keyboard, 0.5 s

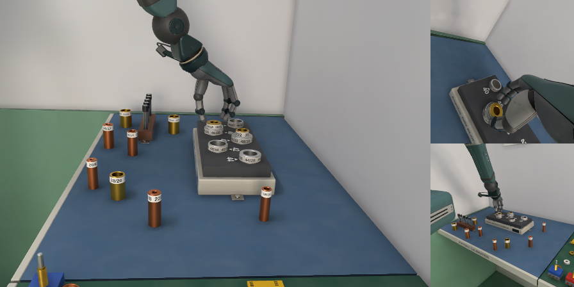R 9 259 904, 0 100 0, 90 0 43, 40, tips 15 20 124, 24 74 125, 6 74 125. Camera 356, 2 34 94, 100 -5 0

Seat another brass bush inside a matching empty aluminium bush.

> a55 r4 w73 q8
